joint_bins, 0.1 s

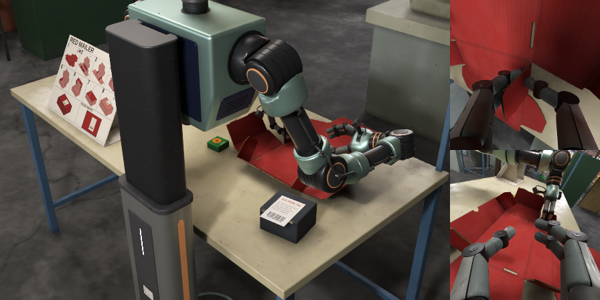R joints 17 11 70 84 -103 -27, 463 -103 136, -18 95 -26, 91 26 33, 29, tips 0 -24 146, 12 23 146, -12 23 147. L joints 13 0 84 29 -87 -86, 527 129 33, 17 -47 -87, -2 88 -48, 4, tips 0 8 142, 12 -12 147, -12 -14 147. Torso joints 765. Base. Camera -774 -1050 1048, 56 64 -52, 75 -66 -3

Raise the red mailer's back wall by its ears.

136 126 125 114 120 114 59 128 128 128 128 128 128 128 128 128 137 128 118 128 118 132 47 128 128 128 128 128 128 128 129 128 128 128 128 128
